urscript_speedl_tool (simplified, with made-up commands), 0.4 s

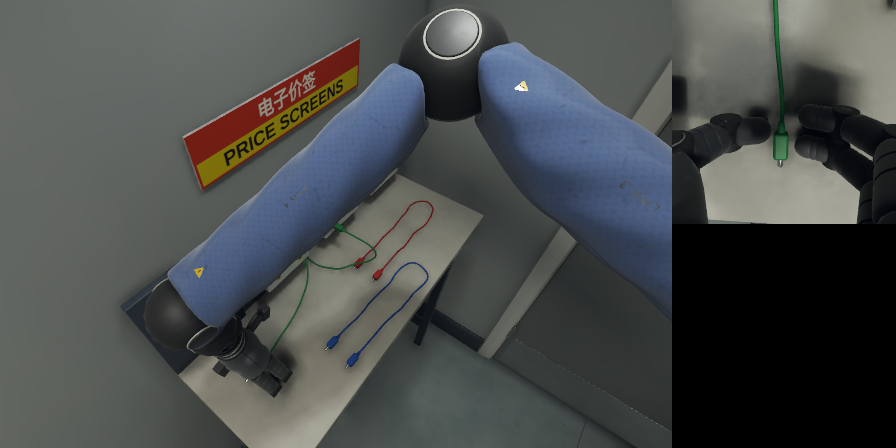R -153 769 302, 12 98 17, 80 1 -60, 21, tips 0 -23 158, 15 21 160, -15 21 161. Camera 1597, 0 75 67, 100 0 0

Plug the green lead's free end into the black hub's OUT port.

speedl(in_tool([-0.002, 0.000, 0.001, 0.00, 0.00, 0.00]), a=5)
rq_move(222)
set_thumb([0.000, 0.005, -0.002])
set_index([0.000, -0.005, 0.000])
set_middle([0.000, -0.005, -0.003])
